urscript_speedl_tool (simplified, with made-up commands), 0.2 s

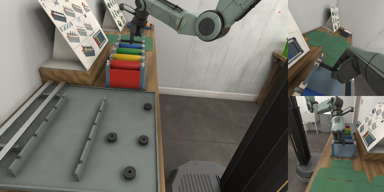R -47 307 1025, -20 98 2, 8 0 100, 1, tips 20 41 148, 22 68 150, 8 54 76, -14 52 68. Base. Camera 1268, 4 55 83, 100 -8 0

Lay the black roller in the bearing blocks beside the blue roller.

speedl(in_tool([0.000, 0.000, 0.000, 0.00, 0.00, 0.00]), a=5)
rq_move(254)
set_thumb([-0.012, -0.057, 0.017])
set_index([-0.005, 0.056, 0.018])
set_middle([0.000, 0.000, 0.000])
set_ring([0.000, 0.000, 0.000])
set_base([0.000, 0.000, 0.00])
